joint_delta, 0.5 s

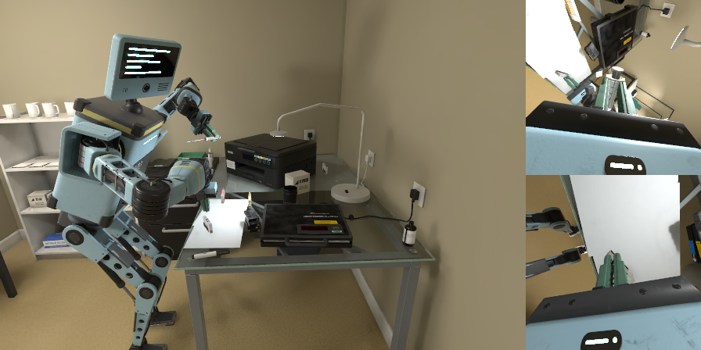R joints 99 45 -85 126 76 -76 -6, 393 -117 87, 2 26 -97, 100 -7 0, 4. L joints 163 44 -111 141 67 -47 -9, 428 60 353, 61 -50 -61, 54 -30 78, 16. Torso joints 392. Base. Camera 597 -1217 621, 3 94 -34, 100 -5 -3

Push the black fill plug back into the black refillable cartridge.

R491499493518483502520496 L409429672335815070577484 T498 B500500500
